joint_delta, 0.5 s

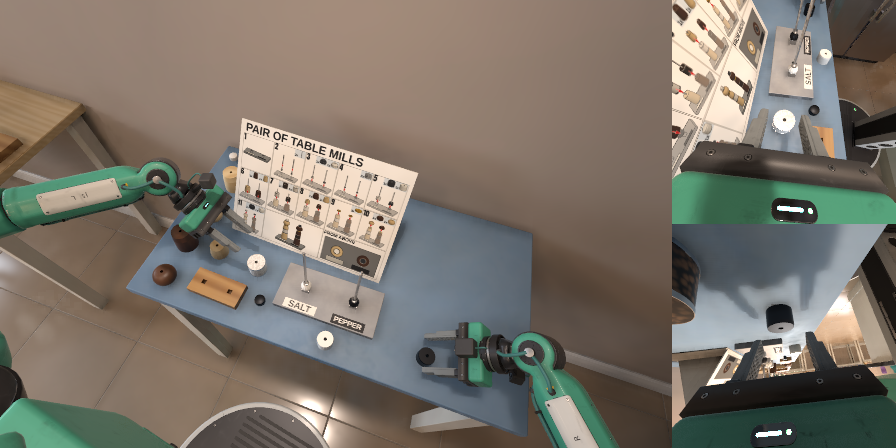R joints 53 64 -64 106 -64 70 -76, 492 -244 52, -18 69 -70, -97 -26 0, 60. L joints 62 71 -69 114 -62 56 -57, 509 239 123, 6 -74 -67, -100 -8 0, 44. Torso joints 581. Base. Camera 242 -109 806, 50 21 -84, 45 -89 4

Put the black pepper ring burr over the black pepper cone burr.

R474489491480486482474500 L494549523479545530455500 B500500500
